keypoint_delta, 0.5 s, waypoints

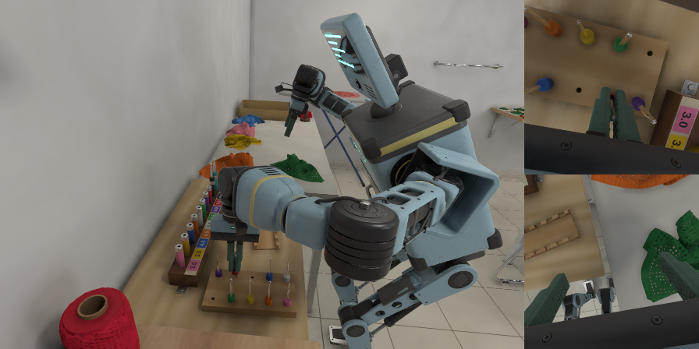R 115 340 1085, -26 97 2, 7 0 100, 110. L -45 507 511, -1 96 -27, -100 0 5, 6. Base. Camera 567, 2 45 89, 100 -4 0

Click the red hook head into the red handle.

R500500500 L488406561482500515466500499 B500500500
